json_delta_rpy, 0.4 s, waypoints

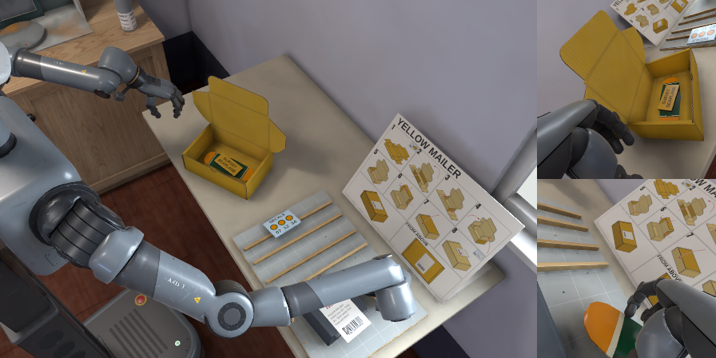R 558 -607 893, 0 0 -100, 94 35 0, 31, tips 17 13 111, 27 78 111, 6 44 66, -13 41 59. L 493 188 1004, 1 0 -100, -82 57 -1, 36, tips 16 -20 123, 26 -73 124, 6 -73 124, -15 -73 121. Base. Camera 21 -731 2019, 41 42 -81, 71 -70 0

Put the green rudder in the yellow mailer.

{"right": {"position": {"x": -0.6, "y": 18.2, "z": 59.3}, "rotation": {"roll": -0.1, "pitch": -0.1, "yaw": -0.5}, "grip": 0.17, "thumb": {"thumb_x": 0.8, "thumb_y": 4.2, "thumb_z": -0.4}, "index": {"index_x": 0.2, "index_y": -4.3, "index_z": -0.8}, "middle": {"middle_x": 0.0, "middle_y": 0.0, "middle_z": -0.2}, "ring": {"ring_x": 0.1, "ring_y": 0.1, "ring_z": -0.1}}, "left": {"position": {"x": 0.0, "y": 0.3, "z": -0.1}, "thumb": {"thumb_x": -0.1, "thumb_y": 0.0, "thumb_z": 0.0}, "index": {"index_x": -0.2, "index_y": 0.0, "index_z": -0.1}, "middle": {"middle_x": 0.0, "middle_y": -0.1, "middle_z": 0.0}, "ring": {"ring_x": 0.1, "ring_y": -0.1, "ring_z": 0.0}}, "base": {"forward": 0.1, "left": 0.0, "turn_left": 0.0}}
